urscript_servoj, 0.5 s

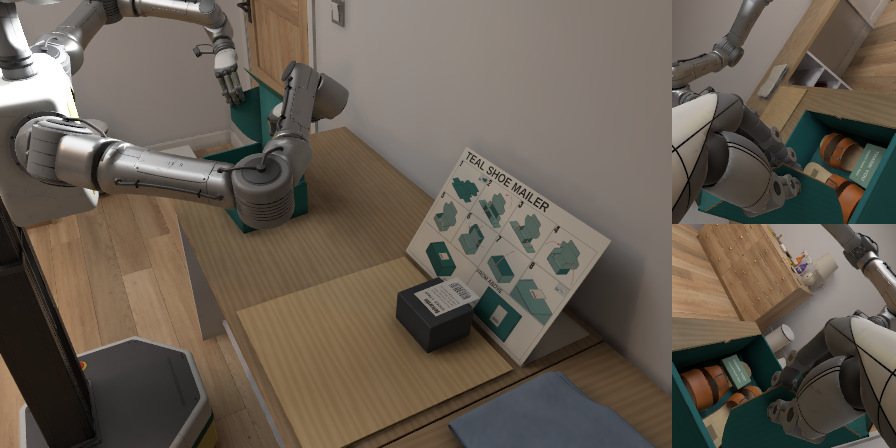R joints 67 57 -49 105 127 -67 -69, 581 -85 240, 11 34 -93, -51 83 25, 0, tips 17 43 133, 26 57 135, 5 56 136, -11 56 131. L joints 81 82 -76 107 151 -59 -91, 554 239 240, 16 -33 -93, 37 89 -25, 0, tips 18 -44 133, 26 -57 135, 6 -58 135, -11 -58 132. Torso joints 699. Base. Camera 143 -1246 857, 37 73 -57, 89 -45 0
servoj([1.1779, 0.9922, -0.8599, 1.8262, 2.2196, -1.1694, -1.2064]) # right
rq_move(255) # right
set_thumb([0.017, 0.043, 0.133]) # right
set_index([0.026, 0.057, 0.135]) # right
set_middle([0.005, 0.056, 0.136]) # right
set_ring([-0.011, 0.056, 0.131]) # right
servoj([1.4111, 1.4303, -1.3249, 1.8670, 2.6297, -1.0341, -1.5862]) # left
rq_move(255) # left
set_thumb([0.018, -0.044, 0.133]) # left
set_index([0.026, -0.057, 0.135]) # left
set_middle([0.006, -0.058, 0.135]) # left
set_ring([-0.011, -0.058, 0.132]) # left
set_torso([0.699])
set_base([0.000, 0.000, 0.0000])

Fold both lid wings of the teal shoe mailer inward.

servoj([1.0917, 1.0918, -0.9043, 2.0319, 2.1282, -0.7359, -0.9080]) # right
set_thumb([0.018, 0.072, 0.119]) # right
set_index([0.021, 0.039, 0.126]) # right
set_middle([0.005, 0.046, 0.130]) # right
set_ring([-0.011, 0.050, 0.128]) # right
servoj([1.1902, 1.5132, -1.1527, 2.0385, 2.6567, -0.6779, -1.3830]) # left
set_thumb([0.020, -0.074, 0.118]) # left
set_index([0.021, -0.040, 0.126]) # left
set_middle([0.006, -0.050, 0.130]) # left
set_ring([-0.011, -0.050, 0.128]) # left
set_torso([0.700])
set_base([0.000, 0.000, -0.0003])
